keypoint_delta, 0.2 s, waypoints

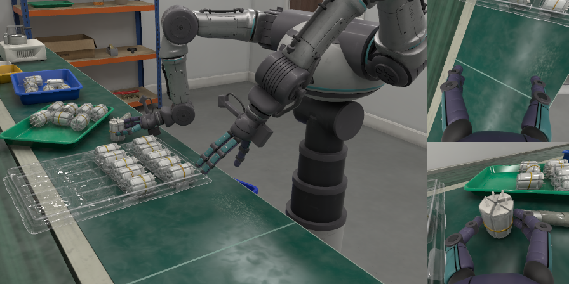R -238 424 1096, -96 28 -9, -9 1 100, 39, tips 0 -26 96, 8 25 97, -8 25 97. L 18 313 662, -50 86 7, 59 28 76, 83, tips 0 50 96, 8 -49 97, -8 -49 97. Camera 451, 1 38 92, 100 -1 0

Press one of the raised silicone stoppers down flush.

R500500500498500519502500482t500504500i500496500m500496500 L500500500
